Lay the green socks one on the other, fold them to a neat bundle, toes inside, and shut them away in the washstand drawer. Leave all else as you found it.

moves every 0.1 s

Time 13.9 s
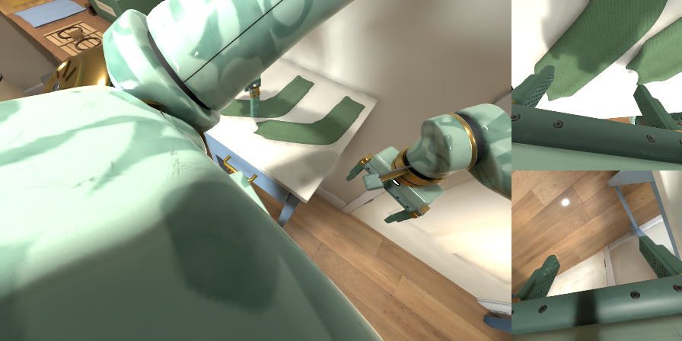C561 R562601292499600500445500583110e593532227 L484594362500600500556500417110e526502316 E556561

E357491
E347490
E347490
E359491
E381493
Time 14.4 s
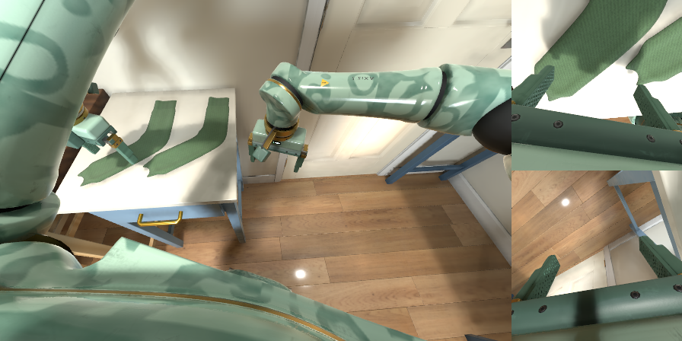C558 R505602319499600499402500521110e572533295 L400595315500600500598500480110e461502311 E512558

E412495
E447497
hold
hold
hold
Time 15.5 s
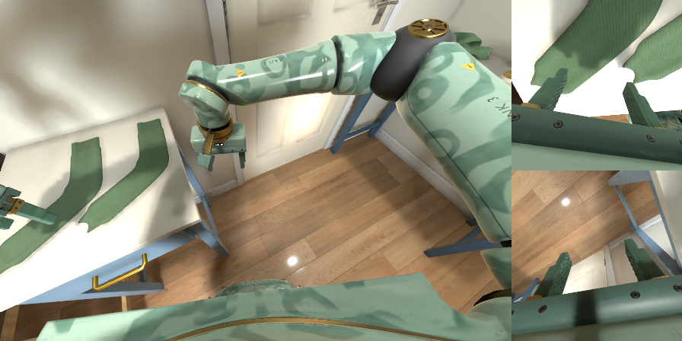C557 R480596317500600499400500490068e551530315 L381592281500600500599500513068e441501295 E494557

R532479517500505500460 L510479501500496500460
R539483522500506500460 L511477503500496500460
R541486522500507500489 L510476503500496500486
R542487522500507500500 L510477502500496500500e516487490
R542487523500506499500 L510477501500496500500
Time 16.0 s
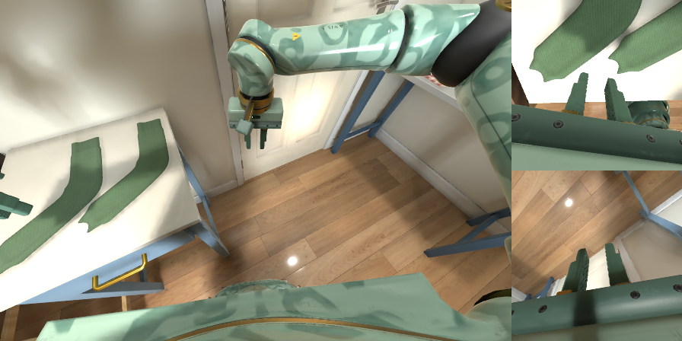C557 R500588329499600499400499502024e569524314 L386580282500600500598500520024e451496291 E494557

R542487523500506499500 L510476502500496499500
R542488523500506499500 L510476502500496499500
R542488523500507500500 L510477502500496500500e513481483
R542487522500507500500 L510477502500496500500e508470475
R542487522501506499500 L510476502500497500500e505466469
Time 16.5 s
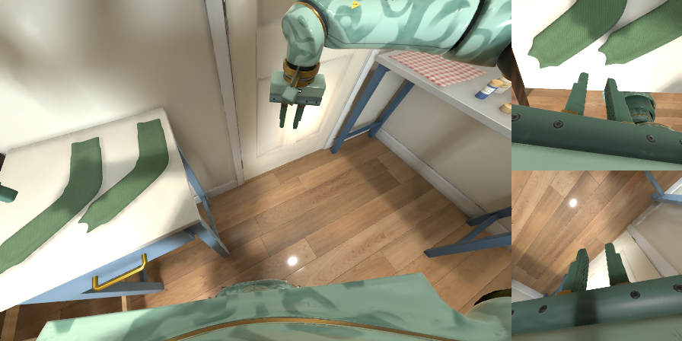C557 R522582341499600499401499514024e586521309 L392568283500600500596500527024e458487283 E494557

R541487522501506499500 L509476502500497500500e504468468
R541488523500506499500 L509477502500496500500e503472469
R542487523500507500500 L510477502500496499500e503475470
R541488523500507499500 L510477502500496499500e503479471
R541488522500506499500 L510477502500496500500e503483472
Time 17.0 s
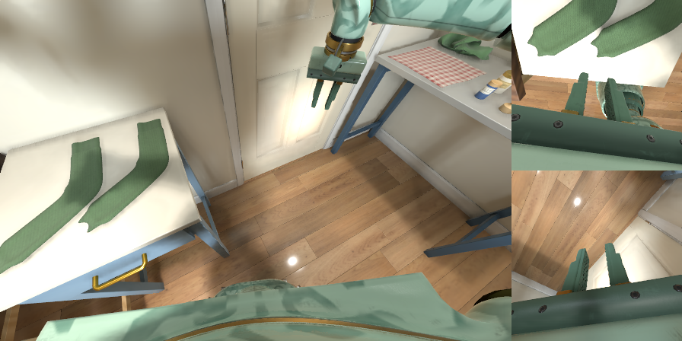C557 R544576354500600499403500525024e596518304 L397556285500600500594500534024e460473267 E494557

R534489519501505499500 L508481502500497500500e503488478
R526492514501504500500 L506486501500498499500e501492485
R514496507 L503493501e499496493
hold
R499499500500500499500
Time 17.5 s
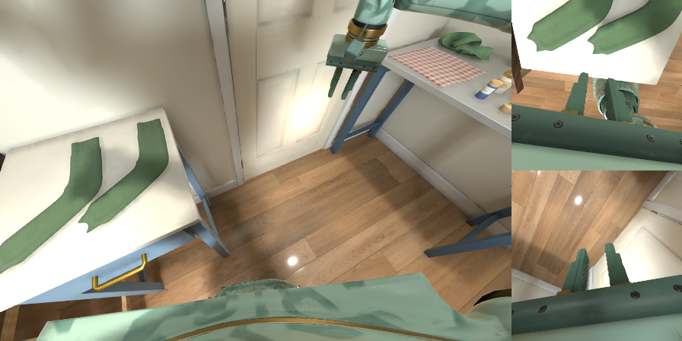C557 R553573359499600500404499529024e599516301 L399551285500600500593500536024e461469260 E494557

hold
hold
hold
L500499499
R500499499
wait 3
L500500499500499500500
L499500498
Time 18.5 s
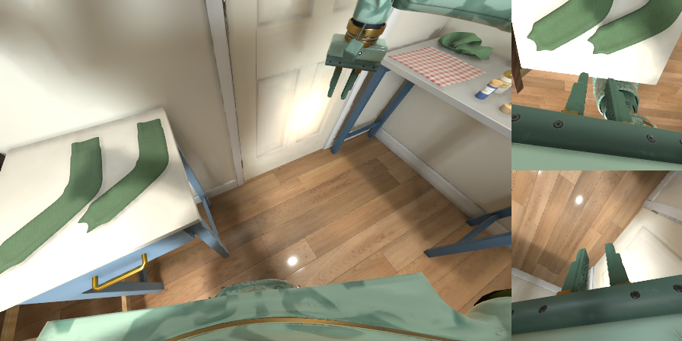C557 R553573359500600500404500529024e598516302 L399551285501600500593500536024e461469260 E494557

L498500497500497500500
L496500495499495500500
L494500492498493500500
L492500490498492500500e498504509
L490500488497490500500e498505511
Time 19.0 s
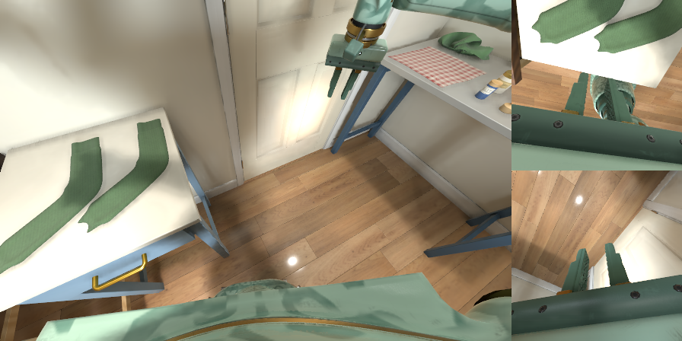C557 R553573359500600500404500529024e598516302 L396551282501600498589500545024e460470262 E494557

L489500486497488501500e498507513
L488499484496486501500e497508513
L487498481496484502500e497509515
L487497479496482502500e496511516
L487496478495481503500e496512518
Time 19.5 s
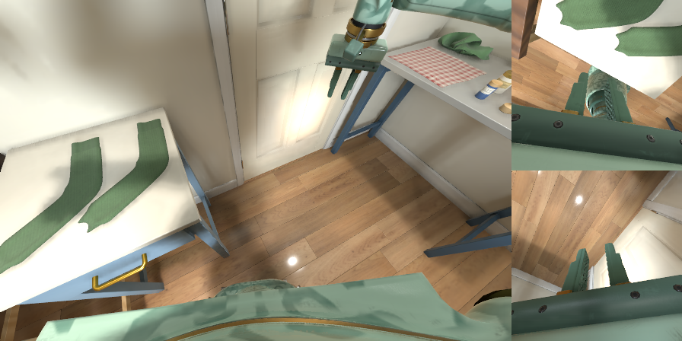C557 R553573359500600500404500529024e598516302 L389550272500600491571506570024e458474270 E494557

L487494476495480504500e496514519
L487492475495478505500e495516520
L488490474495477505500e496517520
L488488474495475507500e495519521
L490485474495474508500e495522522
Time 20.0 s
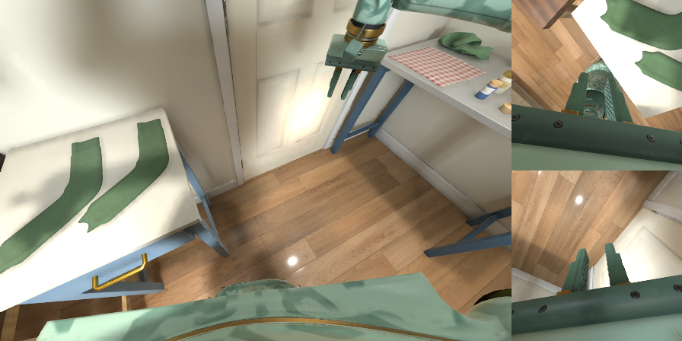C557 R553573359500600500404500529024e598516302 L382545259496598482535519592024e456482280 E494557

L492482474495474510500e496524522
L494479476495474512500e497526521
L497477478496473514500e496529521
L500475480496473515500e496532521
L502472484497474517500e498532519
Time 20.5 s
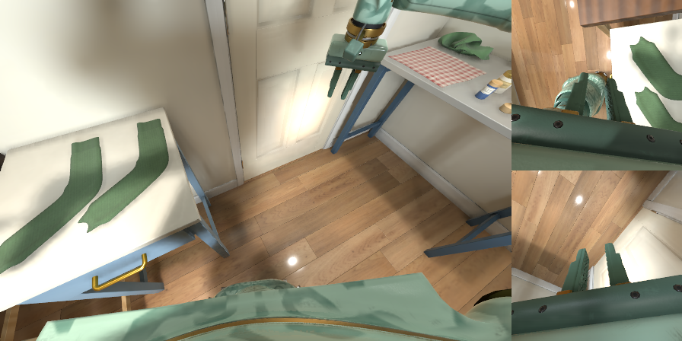C557 R553573359500600500404500529024e598516302 L380534249486595472488527596024e454496291 E494557

L505470488498475519500e500534518
L508469492498476522500e500537517
L511469497499477524500e498542516
L515469502500478525500e499543514
L518469507501481527500e500542510
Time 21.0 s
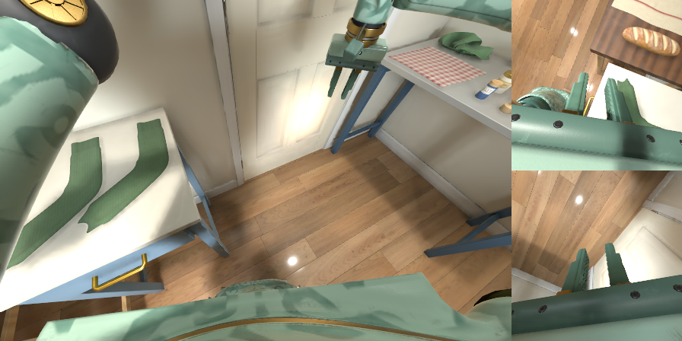C557 R553573359500600500404500529024e598516302 L386517246461582459437509577024e454515299 E494557

L521472512502484528500e501545508
L524474518503487530500e502547505
L527478523504490531500e503549502
L531483527505493531500e504550498
L534488530506497530500e504549495
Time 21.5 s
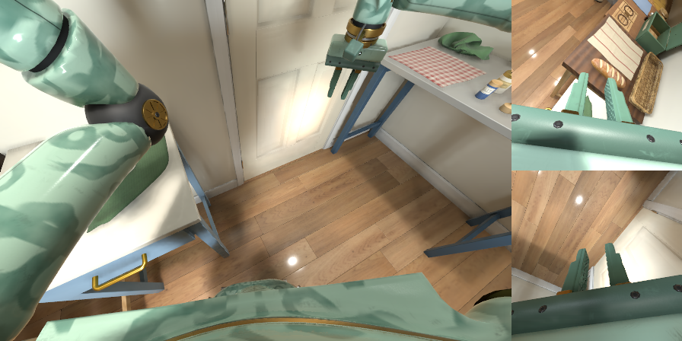C557 R553573359500600500404500529024e598516302 L400505258430554454431465563024e456541301 E494557

L537493533506502530500e505550491
L540499535507506530500e505551487
L540503533504508527500e501548485
L528496523486502521500e479537491
L515484513464491513500e451525498
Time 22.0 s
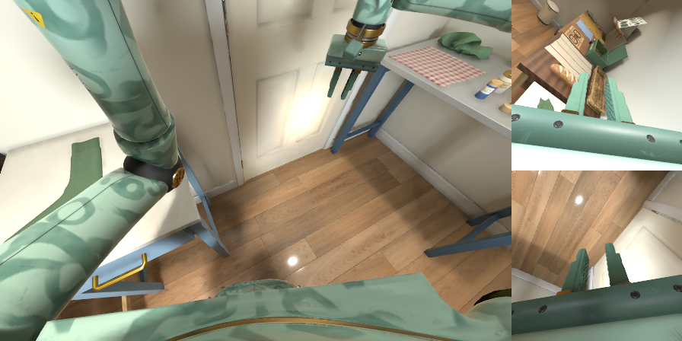C557 R553573359500600500404500529024e598516302 L419503273410512458459444572024e454565295 E494557

L511478510453479508500e434514500
L514480511453471505500e430508496
L520486515456466503500e430504491
L523494519460461501500e432499487
L523503523465456500500e433495482
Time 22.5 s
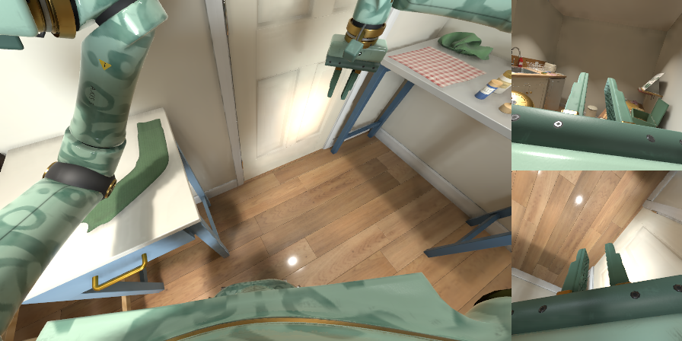C557 R553573359500600500404500529024e598516302 L429496282445458427421498561024e420570292 E494557

L519511526471453500500e436492478
L530516516484453498500e454486484
L560518493504457495500e485479502
L585522474522464492500e511473518
L591531469532470488500e521470523
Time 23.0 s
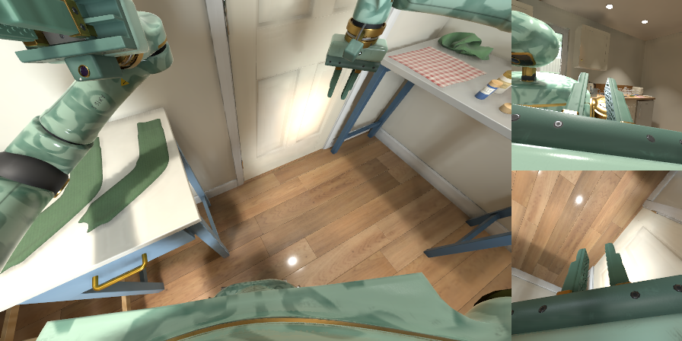C557 R553573359500600500404500529024e598516302 L457507281501460409401513494024e404562290 E494557

L582541473537476486500e522468521
L571548480541482484500e521467518
L562553488543487483500e520467516
L554556497544493483500e519467513
L544556506544499484500e519468511
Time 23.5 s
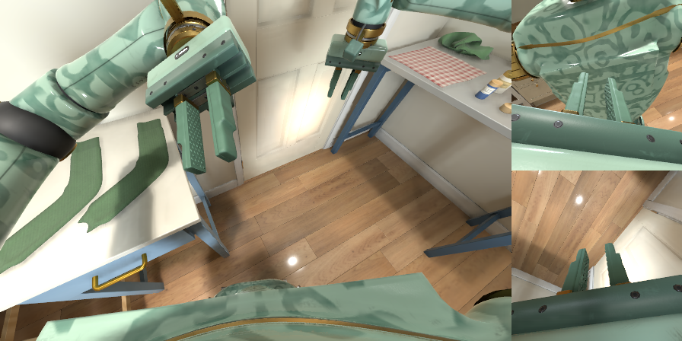C557 R553573359500600500404500529024e598516302 L491534274521525405413549494024e416547299 E494557

L536553513544504485500e518469508
L529549519543508486500e517470506
L522543525541512488500
L517538529538515490500
L513532532536517493500
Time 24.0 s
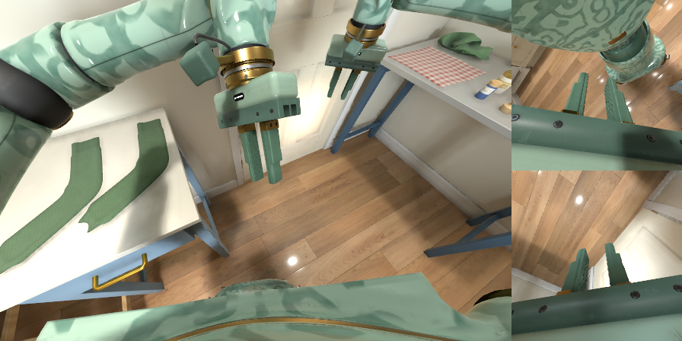C557 R553573359500600500404500529024e598516302 L504558286516577438429553547024e425532302 E494557

L510526533533518495500
L508519534530518497500e513481500
L506514532527518498500e513485500
L504510530524517500500e511484499
L503506527521516501500e509484498
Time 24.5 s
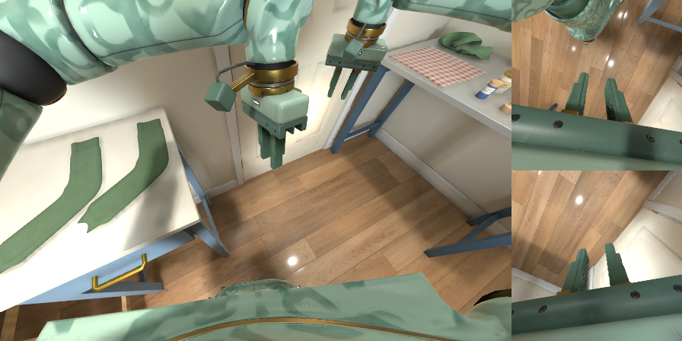C557 R553573359500600500404500529024e598516302 L507567302505597477452523585024e432523302 E494557

L502502524518514501500e508486498
L502501520515512502500e505489498
L501500516512509502500e505493499
L501500512509507502500
L501499507506504501500
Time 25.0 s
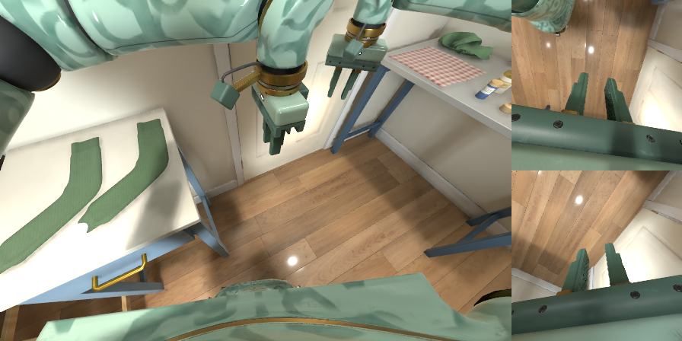C557 R553573359500600500404500529024e598516302 L507568311500600498467502595024e436518301 E494557

L501499503503502500500
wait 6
L500499499
hold
hold
hold
B500501502
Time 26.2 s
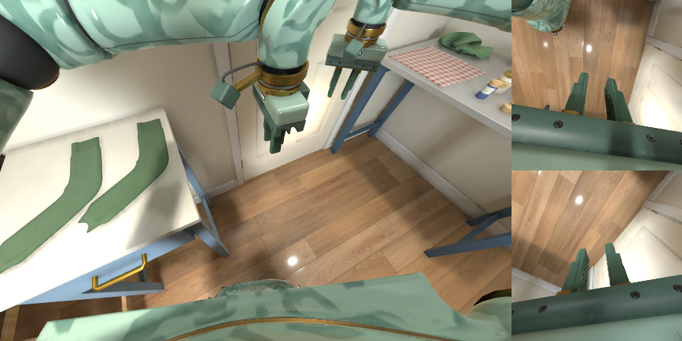C557 R553573359500600500404500529024e598516302 L508568312500600500469500595024e436517301 E494557

B502504510
L499499499 B505508523
B507512535
B509517547
B510521557
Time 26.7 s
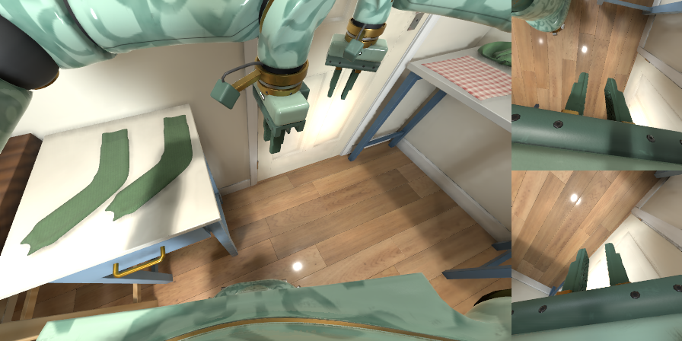C557 R553573359500600500404500529024e601516299 L507568312500600500469500595024e439517302 E494557

B512524566
B513526573
B514528577
B514529579
B514529579
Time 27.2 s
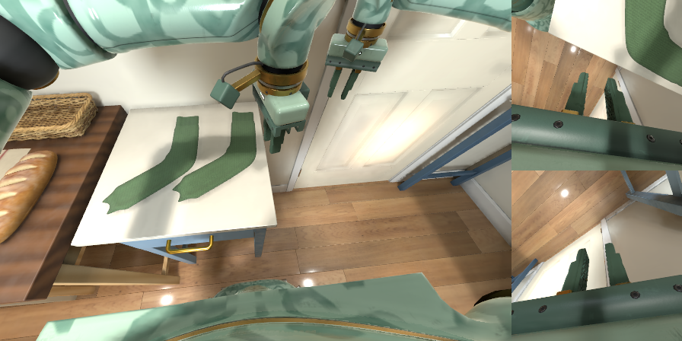C557 R553573359500600500404500529024e603516298 L507568312500600500469500595024e440517302 E494557

B514529578
B513527572
B512524565
B511521557
B509517547
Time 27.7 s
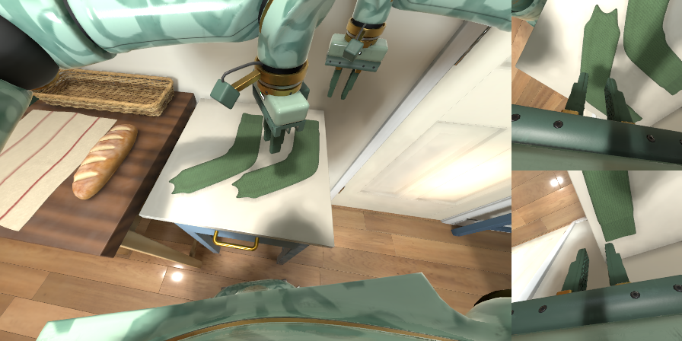C557 R553573359500600500404500529024e601516299 L508568312500600500469500595024e439517301 E494557

B507513535
B504508522
B502503510
hold
hold
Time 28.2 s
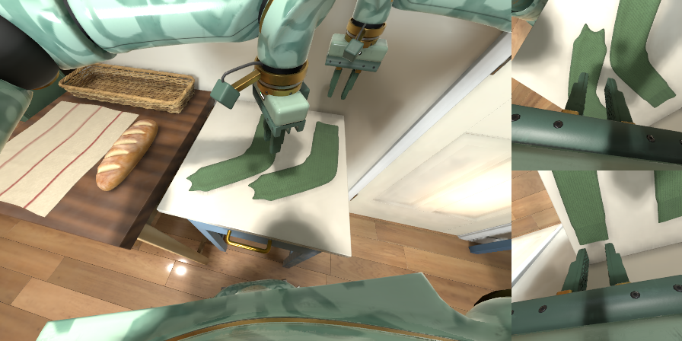C557 R553573359500600500404500529024e598516302 L507568312500600500469500595024e435517301 E494557

hold
hold
hold
hold
R500502500 L500502500
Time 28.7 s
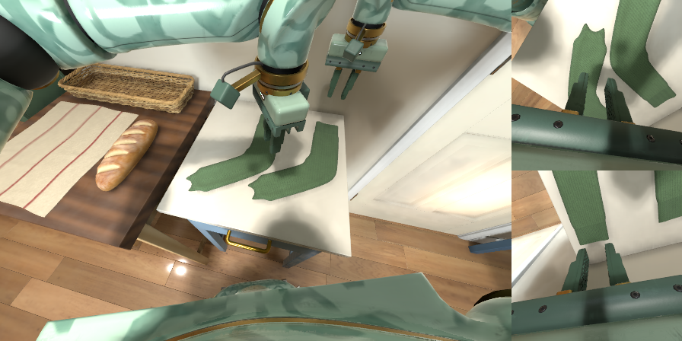C557 R553573359500600500404500529024e598516302 L507568312500600500469500595024e436517301 E494557

R500509500e501508502 L500509500e500502502
R500518500499500500500e503517505 L500518500499500500500e499506504
R500526501e505525506 L499524501e499512506
R499529501e505526506 L499527502e498515507
R499525499e505524505 L500524500e499517508
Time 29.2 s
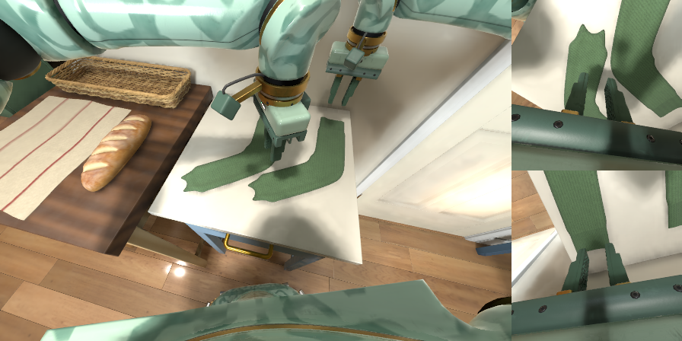C557 R553576354500600499404500529024e600516299 L508570307500600499469501595024e436512298 E494557

R500522499e506523505 L500522498e499517508
R500520500e506523505 L500521499e499516507
R500517499e506521504 L500519499e499513506
R500511498e506517503 L500512498e500509505
R500505497501500500500e505512502 L500506497501500500500e500504503
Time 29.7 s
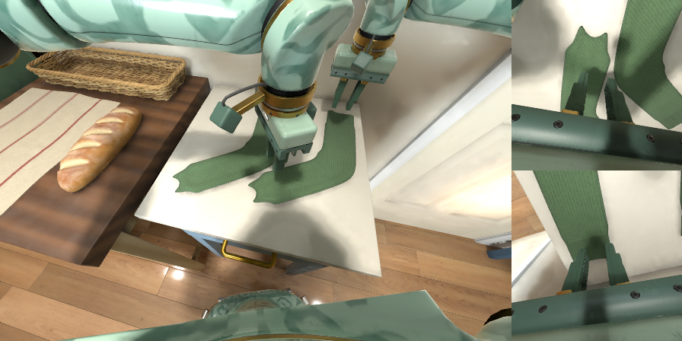C557 R554573348500600499404500529024e604516296 L508568301500600499469501595024e436508296 E494557

R500501498 L500501499
hold
hold
hold
hold
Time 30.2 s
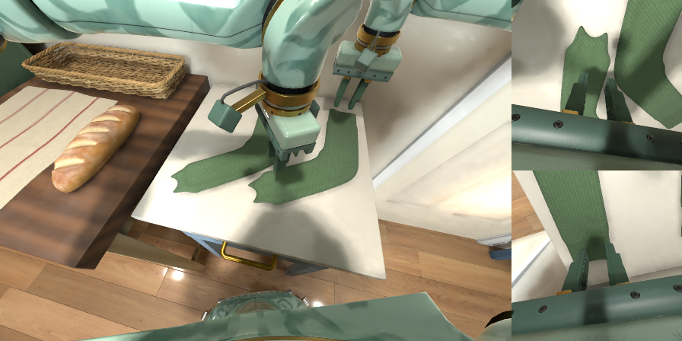C557 R554572347500600500404500529024e605516295 L509567300500600500469500595024e436507295 E494557

R500503500 L500504499
R500507499 L501509499
R500512499 L502516499
R500515499500501500500 L502521500
R500517500 L502523500500501500500
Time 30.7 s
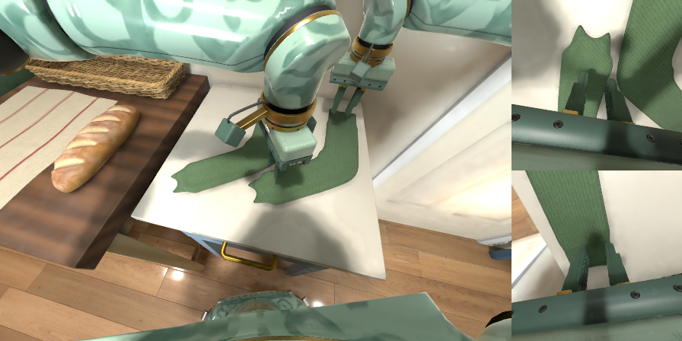C557 R554577347500600500404500530024e605518295 L509573300500600500469500595024e437511296 E494557

R500517500 L502523500
R500515499 L502521499
R500512499 L502516500
R500509499 L501510499
R500505499 L501506499
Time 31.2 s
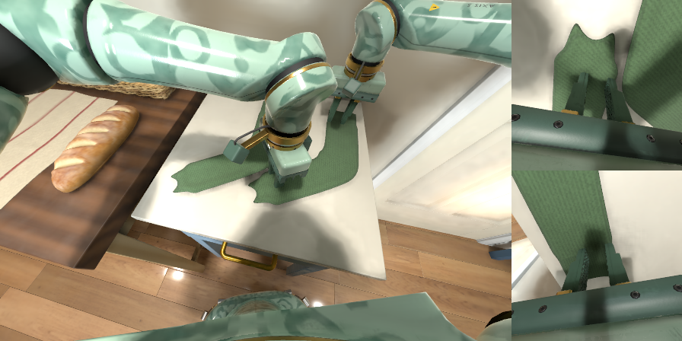C557 R554584347500600500405500530024e605522296 L510583300500600500470500595024e439516298 E494557

R500503499 L500503499
R500503499 L500502500
L500502500
L500503500
L500503500
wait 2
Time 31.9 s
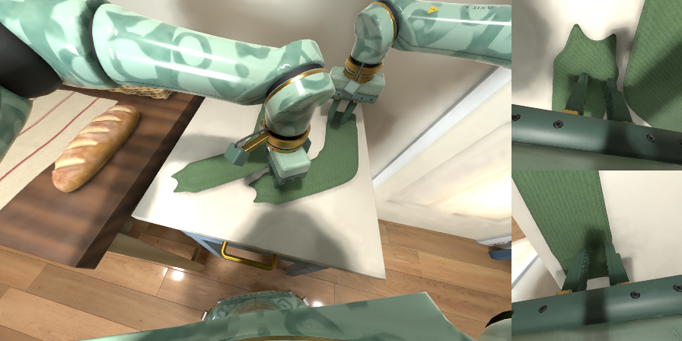C557 R554585347500600500405500530024e606522296 L510584301500600500470500595024e439518299 E494557

L500502500
R500503499
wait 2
R500503499500500500490 L500502500500500500490
R500503499500499500490 L500502500500499500490
R500503500499498500493 L500502500500498501493
R500503500499498500493 L500502500500498501493
R500503500500499500495 L499502500500498500495
